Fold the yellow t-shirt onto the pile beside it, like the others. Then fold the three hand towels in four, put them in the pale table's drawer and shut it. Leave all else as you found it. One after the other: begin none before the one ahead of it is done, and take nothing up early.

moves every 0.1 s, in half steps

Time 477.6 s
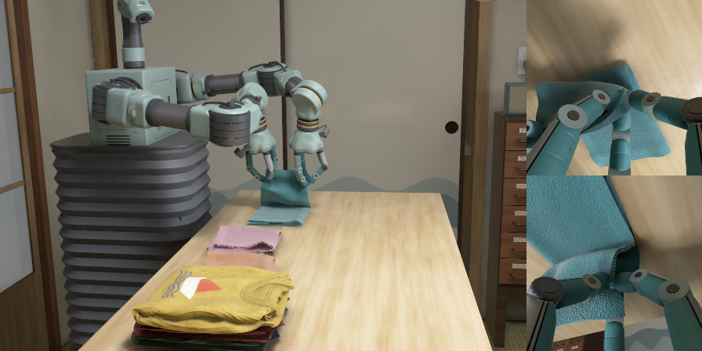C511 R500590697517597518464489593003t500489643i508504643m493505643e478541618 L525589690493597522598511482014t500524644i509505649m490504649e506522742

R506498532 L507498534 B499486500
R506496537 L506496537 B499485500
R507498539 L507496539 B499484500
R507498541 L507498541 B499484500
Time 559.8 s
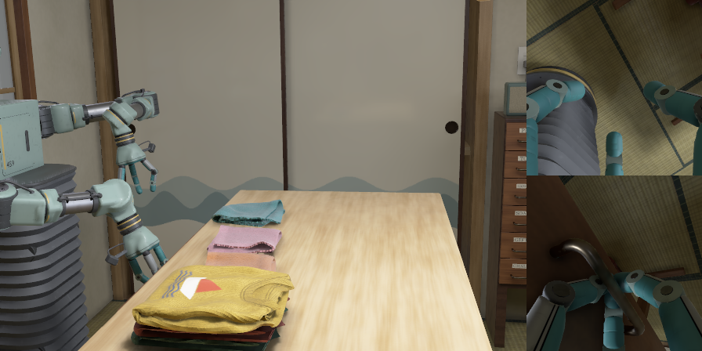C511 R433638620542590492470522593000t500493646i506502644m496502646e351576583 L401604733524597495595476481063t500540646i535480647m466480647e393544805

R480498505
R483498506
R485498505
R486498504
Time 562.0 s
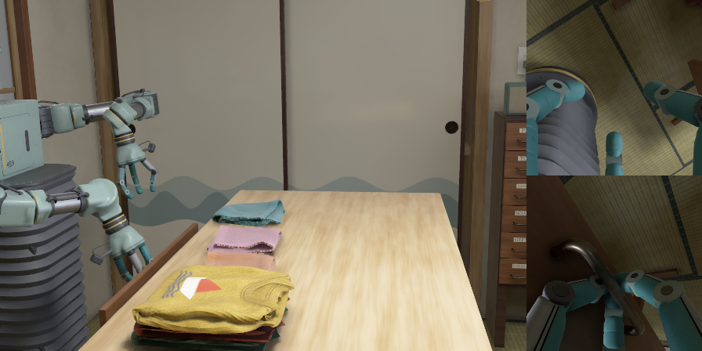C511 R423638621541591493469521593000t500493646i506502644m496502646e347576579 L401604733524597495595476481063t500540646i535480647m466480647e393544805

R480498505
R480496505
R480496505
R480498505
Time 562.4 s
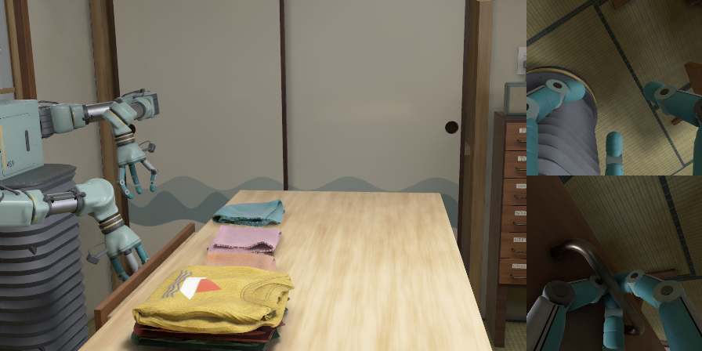C511 R421638622541591493469521593000t500493646i506502644m496502646e345576578 L401604733524597495595476481063t500540646i535480647m466480647e393544805

R480498505499500503500
R480498505
R478496505
R480498505
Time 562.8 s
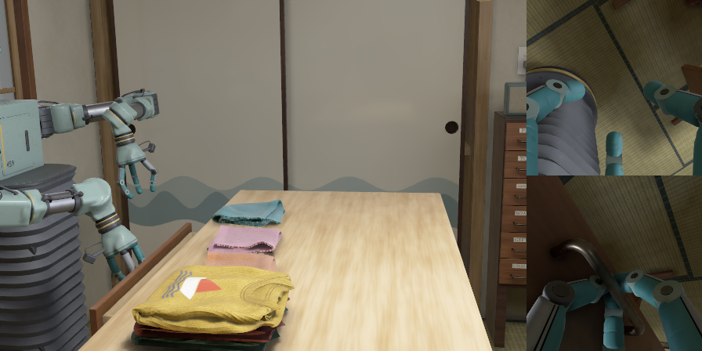C511 R418638622540591492469521593000t500493646i506502644m496502646e345576578 L401604733524597495595476481063t500540646i535480647m466480647e393544805

R480498505
R480498505
R478498505
R478498505
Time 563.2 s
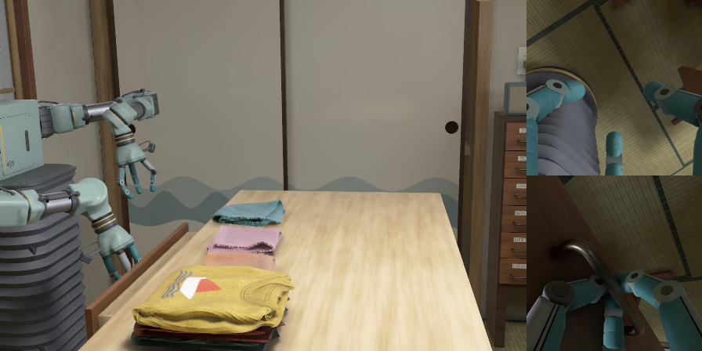C511 R416638623540591492469521593000t500493646i506502644m496502646e344576577 L401604733524597495595476481063t500540646i535480647m466480647e393544805

R478498505
R480498505
R480498505501500502500
R480498505
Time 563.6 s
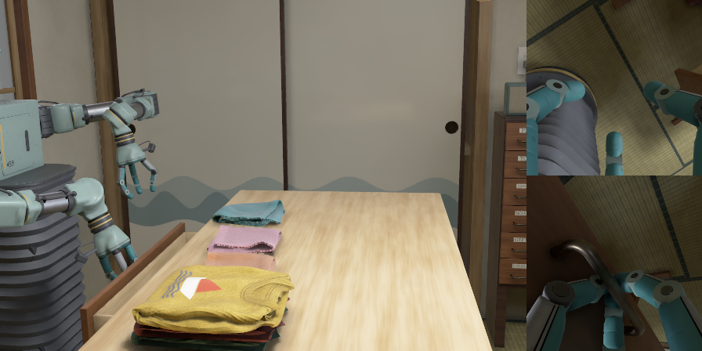C511 R414638623540591493469521593000t500493646i506502644m496502646e342576576 L401604733524597495595476481063t500540646i535480647m466480647e393544805

R480498505e498494496
R480498505
R480496505
R480496505
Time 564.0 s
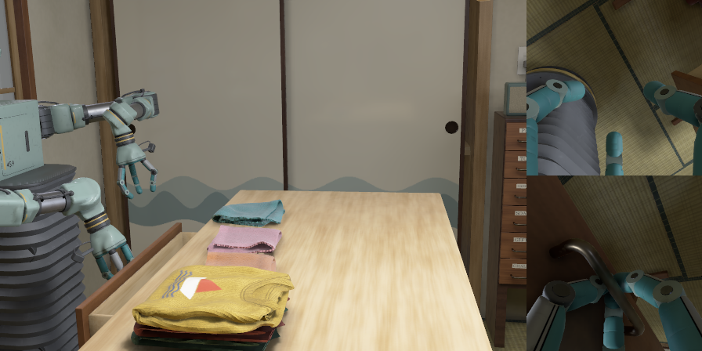C511 R411638624540592493469521593000t500493646i506502644m496502646e342575576 L401604733524597495595476481063t500540646i535480647m466480647e393544805

R480496505
R480498505
R480498505
R478498505501500502500
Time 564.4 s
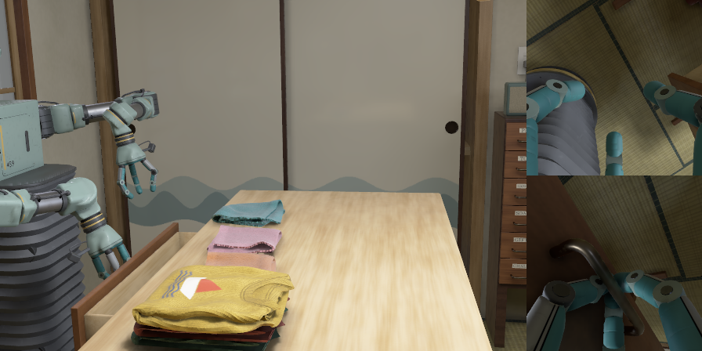C511 R409638624540591493469521593000t500493646i506502644m496502646e341575575 L401604733524597495595476481063t500540646i535480647m466480647e393544805

R480498505
R480498505
R480498505
R478498505
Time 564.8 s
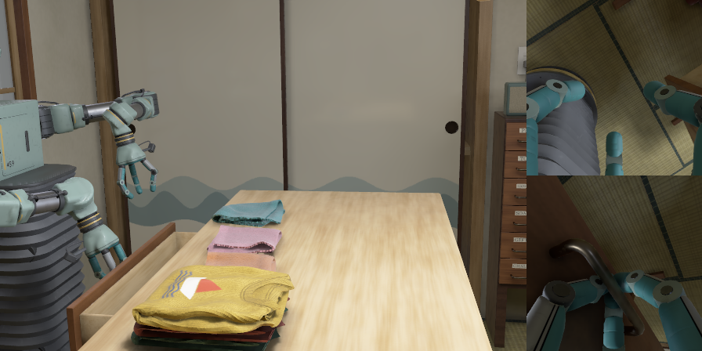C511 R406638625539592493469520593000t500493646i506502644m496502646e340575574 L401604733524597495595476481063t500540646i535480647m466480647e393544805

R478498505
R478498505499500503500
R480496505
R480496505
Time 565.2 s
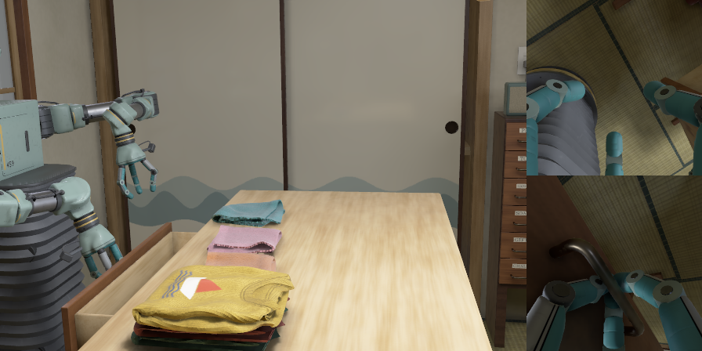C511 R404638625538592493468520593000t500493646i506502644m496502646e339575574 L401604733524597495595476481063t500540646i535480647m466480647e393544805

R480498505
R480498505
R480498505501500502500
R480498505
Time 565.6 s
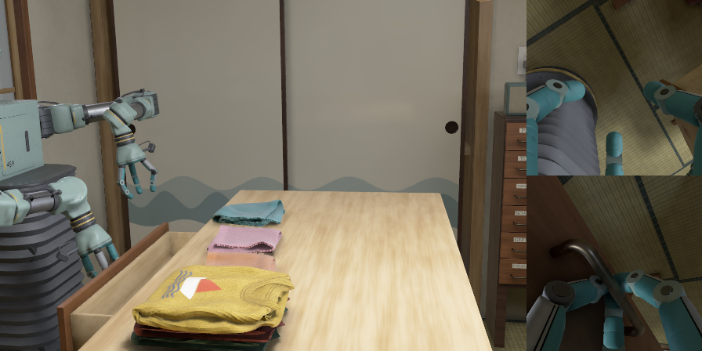C511 R402638626538592493468520593000t500493646i506502644m496502646e338575573 L401604733524597495595476481063t500540646i535480647m466480647e393544805

R480498505
R478498505501502502500
R478498505
R478498505
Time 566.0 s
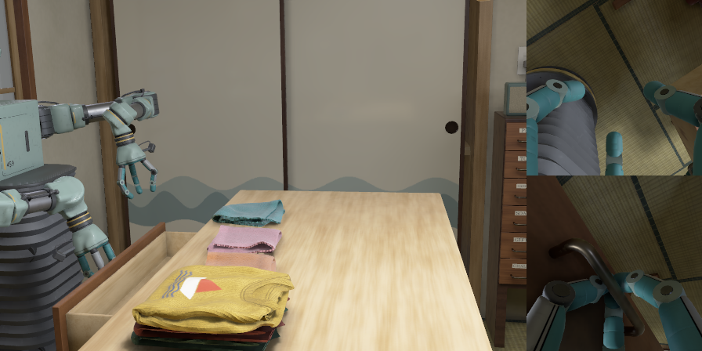C511 R399638626537593493469520593000t500493646i506502644m496502646e337575573 L401604733524597495595476481063t500540646i535480647m466480647e393544805

R480498505501500502500
R480498505
R480498505
R480498505499500503500
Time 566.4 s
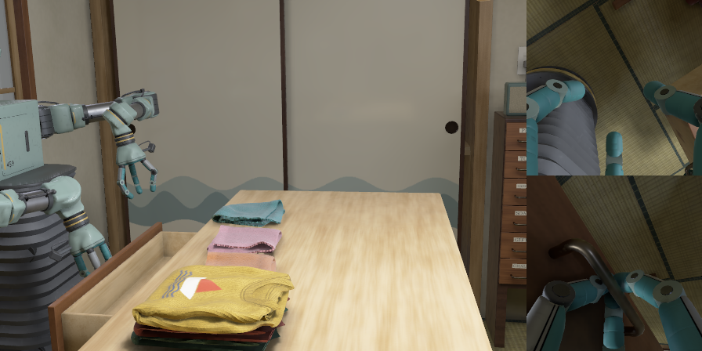C511 R396638627537593493468519593000t500493646i506502644m496502646e336575572 L401604733524597495595476481063t500540646i535480647m466480647e393544805

R480498505
R480496505
R480498505501500502500
R478498505
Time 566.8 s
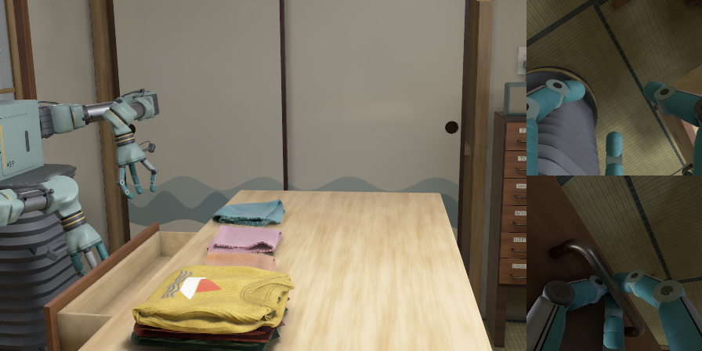C511 R394638627536593493468519593000t500493646i506502644m496502646e336575572 L401604733524597495595476481063t500540646i535480647m466480647e393544805

R480498505501500502500
R480498505501500502500
R480498505
R478498505501500502500
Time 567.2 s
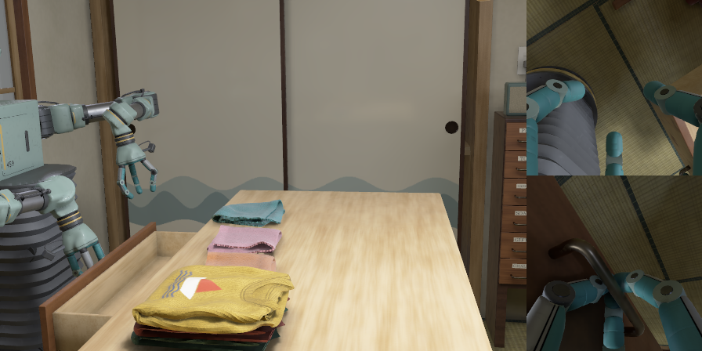C511 R392638628535593493468519593000t500493646i506502644m496502646e335575572 L401604733524597495595476481063t500540646i535480647m466480647e393544805

R478498505
R480498505
R480498505499500503500
R480498505
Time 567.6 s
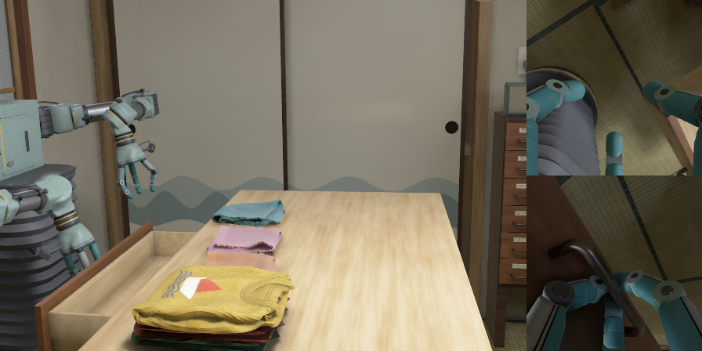C511 R389638628534594493468518593000t500493646i506502644m496502646e334576571 L401604733524597495595476481063t500540646i535480647m466480647e393544805

R480498505502500504500
R480498505
R480498505
R478498505
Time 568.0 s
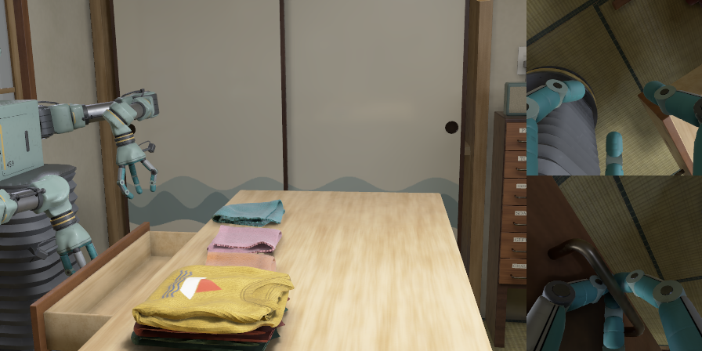C511 R387638628533594494467517593000t500493646i506502644m496502646e333576571 L401604733524597495595476481063t500540646i535480647m466480647e393544805

R478498505499500503500
R478498505
R480498505
R480498505
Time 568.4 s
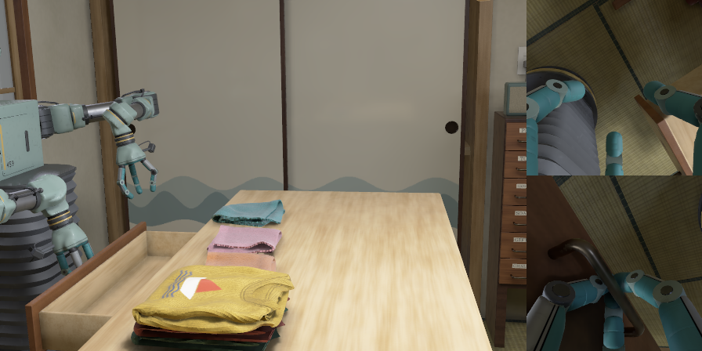C511 R384638629532594494467517593000t500493646i506502644m496502646e333576571 L401604733524597495595476481063t500540646i535480647m466480647e393544805

R480498505501500502500
R480498505
R480498505e500494500
R480498505501502502500
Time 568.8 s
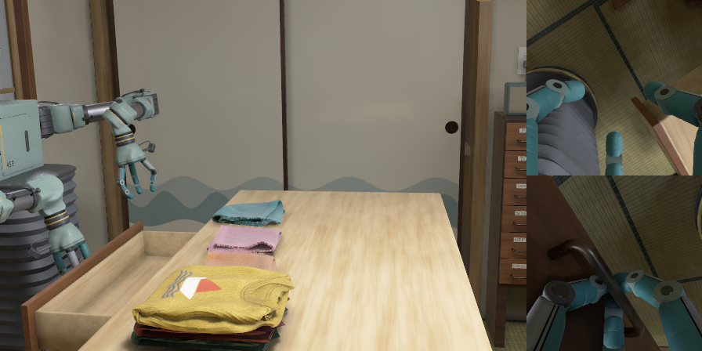C511 R382638629532595494467517593000t500493646i506502644m496502646e332576570 L401604733524597495595476481063t500540646i535480647m466480647e393544805

R478498505
R480498505501500502500
R482498504
R486498504
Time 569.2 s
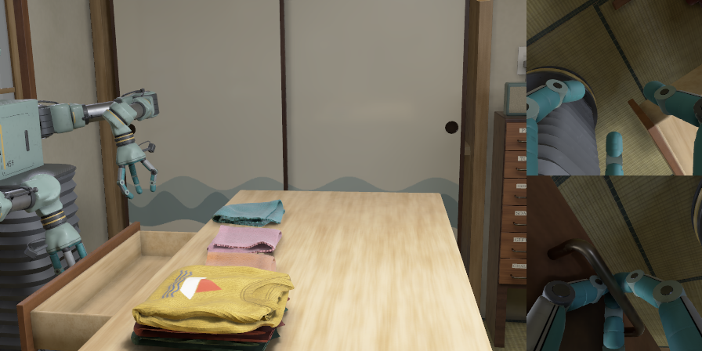C511 R379638630531595494467516593000t500493646i506502644m496502646e331575570 L401604733524597495595476481063t500540646i535480647m466480647e393544805

hold
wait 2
R498498501
hold
hold
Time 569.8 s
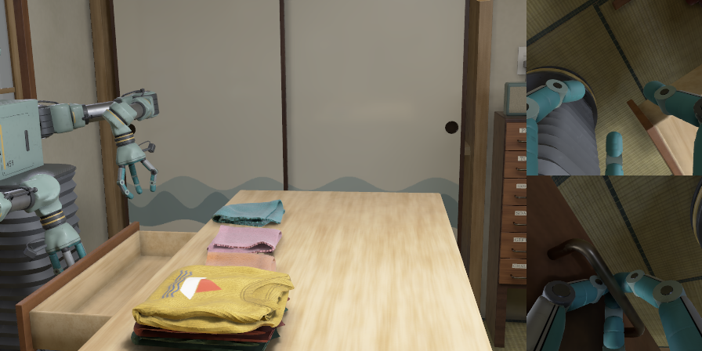C511 R379638630531595494467516593000t500493646i506502644m496502646e331575570 L401604733524597495595476481063t500540646i535480647m466480647e393544805

hold
R498498501
hold
Rt500522485m528485476
Ri477487480m527485476
Rt500521485i478487480m527486476
Rt500516488i482490485m522489481
Rt500502495i496497495m506498493
Rt500489500i509505502m491507500
Rt500487501i513507503m487510502
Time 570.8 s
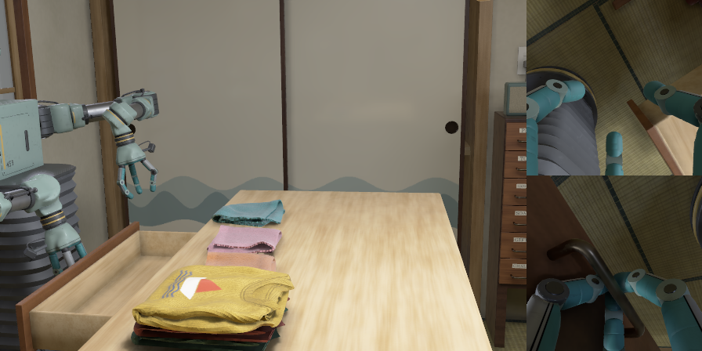C511 R379638630531595494467516593000t500491645i507502643m495503644e331575570 L401604733524597495595476481063t500540646i535480647m466480647e393544805

hold
hold
Rt500495501i505503501m494503501
R496496502i503503500m496501500
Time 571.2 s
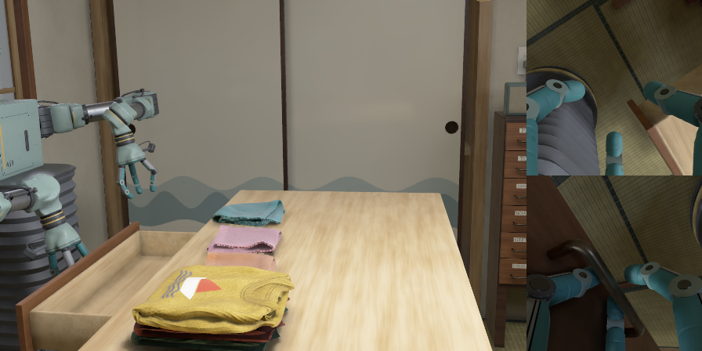C511 R379638630531595494467516593027t500478646i519509646m482512647e331575570 L401604733524597495595476481063t500540646i535480647m466480647e393544805

Rt500494500i505504500m494502500
R498496501t500496500i503503500m496501500
Rt500498500
Rt500499500i501501500
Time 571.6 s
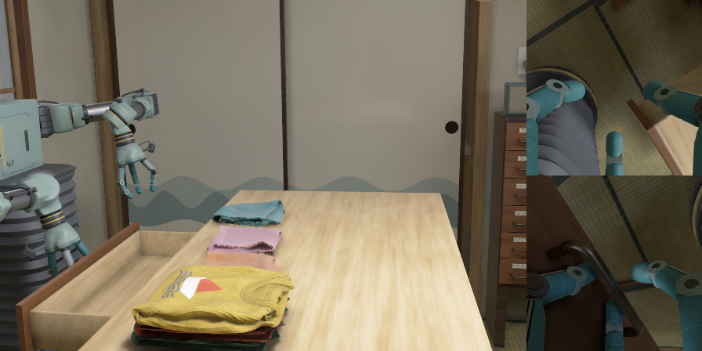C511 R379638630531595494467516593038t500473647i523513646m477514647e331575570 L401604733524597495595476481063t500540646i535480647m466480647e393544805

hold
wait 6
R496494502501502502500 L502494499t500499500i498501500m501501500
R495486502 L508490494t500496499i494504498m506504498
R493478503500502504500 L517486488t500498500i499501500m501501500
